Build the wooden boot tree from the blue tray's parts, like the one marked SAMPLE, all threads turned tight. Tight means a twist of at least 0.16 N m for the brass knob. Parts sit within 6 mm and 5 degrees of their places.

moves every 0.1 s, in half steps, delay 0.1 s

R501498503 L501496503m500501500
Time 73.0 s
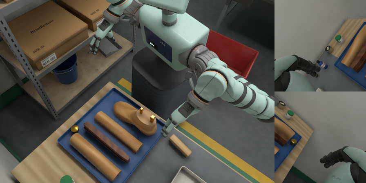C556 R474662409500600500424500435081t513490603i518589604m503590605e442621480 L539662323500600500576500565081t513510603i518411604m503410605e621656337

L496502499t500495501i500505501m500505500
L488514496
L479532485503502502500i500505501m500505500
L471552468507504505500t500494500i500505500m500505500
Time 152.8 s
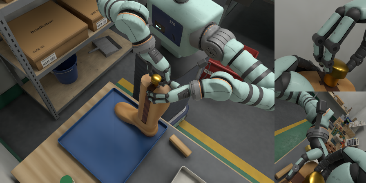C556 R522634350500600500578500437030t513518604i518560606m503561605e479619427 L523646349429540558563500578050t513491605i518430605m504429606e638654348

R499496504500592500500t502524493i499487496m500494498e474450533
R501496506500602500500t502524492i499485496m500493498
R502496504500604500500t503522493m500493498
R502496501498604499500t502519494i500487497
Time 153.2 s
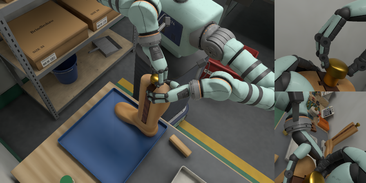C556 R522634351500600501520501402026t512522604i518560605m503560605e478605434 L522646349429541558563500577050t513491605i518429605m504429606e638654348

R499496502498588499500t501512497i500492498m500496499
Rt500503500i500498500m500499500
R498496503500492500500t500499500i499501500m500501500
R497496505500442500500t500499500i499502500m500502500
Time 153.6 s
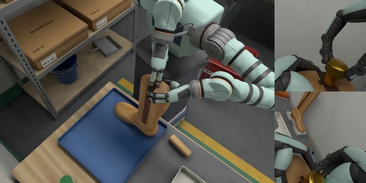C556 R522634351500600500474500403028t512520604i519560605m503560605e485599435 L523646349429540558563500577050t513491605i518429605m504429606e638653348

R497498505500408500500t499499500i499502500m500503500
R498498503500396500500
R501498503499394497500m500501500
R503498502499396497500m500499500
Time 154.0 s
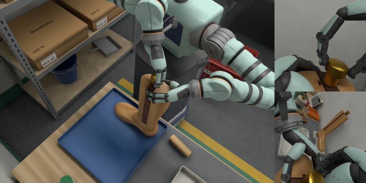C556 R521634351499600500540501408032t512519605i518563605m503563605e476614431 L522646349429541558563500578050t513491605i518430605m504429606e638654348

R503498502498412499500t501502500i500496500m500496500
Rt501508499i500495500m500498500
R499498504500508500500t502518496i500489498m500496499
R498496506500558500500t502525492i500486496m500494498
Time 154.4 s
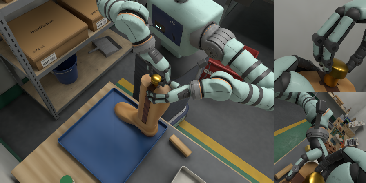C556 R522634350500600500577500437028t512520605i518560606m503561605e479619427 L523646349429540558563500578050t513491605i518430605m504429606e638654348

R498496506500592500500t502520493i499488496m500495498e472452534
R499496504500602500500t502517495i499489497
R502496501500604500500t502513497i499492498m501496499
R502496501500604500500t502511498
